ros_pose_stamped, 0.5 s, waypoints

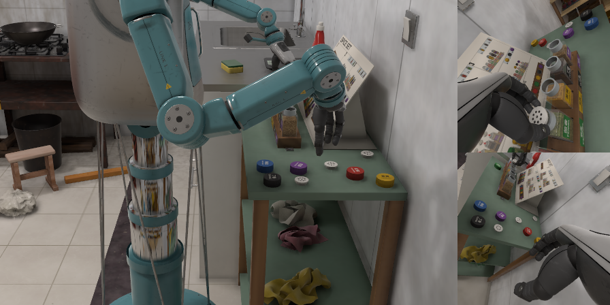R 422 -309 213, 0 0 -100, 50 86 0, 54, tips 15 12 124, 21 81 126, 4 81 125. L 408 383 135, 1 0 -100, -64 77 0, 31, tips 15 -22 125, 22 -68 125, 4 -68 125. Base. Camera 187 -1385 680, 2 91 -41, 100 -2 1
right_pose: {position: {x: 0.4220, y: -0.3089, z: 0.2128}, orientation: {x: -0.261, y: -0.965, z: 0.001, w: 0.001}}
right_gripper: {position: 0.0541}
right_thumb: {thumb_x: 0.0152, thumb_y: 0.0121, thumb_z: 0.1243}
right_index: {index_x: 0.0212, index_y: 0.0810, index_z: 0.1256}
right_middle: {middle_x: 0.0040, middle_y: 0.0814, middle_z: 0.1253}
left_pose: {position: {x: 0.4082, y: 0.3832, z: 0.1348}, orientation: {x: -0.342, y: 0.940, z: -0.002, w: 0.002}}
left_gripper: {position: 0.0314}
left_thumb: {thumb_x: 0.0151, thumb_y: -0.0220, thumb_z: 0.1245}
left_index: {index_x: 0.0216, index_y: -0.0683, index_z: 0.1254}
left_middle: {middle_x: 0.0036, middle_y: -0.0684, middle_z: 0.1253}
base: {forward: 0.0000, left: 0.0000, turn_left: 0.000}

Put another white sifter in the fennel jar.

right_pose: {position: {x: 0.4218, y: -0.3087, z: 0.2127}, orientation: {x: -0.261, y: -0.965, z: 0.001, w: 0.001}}
right_gripper: {position: 0.0529}
right_thumb: {thumb_x: 0.0152, thumb_y: 0.0127, thumb_z: 0.1245}
right_index: {index_x: 0.0211, index_y: 0.0812, index_z: 0.1256}
right_middle: {middle_x: 0.0041, middle_y: 0.0809, middle_z: 0.1254}
left_pose: {position: {x: 0.4082, y: 0.3825, z: 0.1252}, orientation: {x: -0.340, y: 0.940, z: 0.002, w: 0.002}}
left_gripper: {position: 0.0438}
left_thumb: {thumb_x: 0.0151, thumb_y: -0.0148, thumb_z: 0.1246}
left_index: {index_x: 0.0217, index_y: -0.0765, index_z: 0.1256}
left_middle: {middle_x: 0.0045, middle_y: -0.0764, middle_z: 0.1255}
base: {forward: 0.0001, left: 0.0000, turn_left: 0.000}
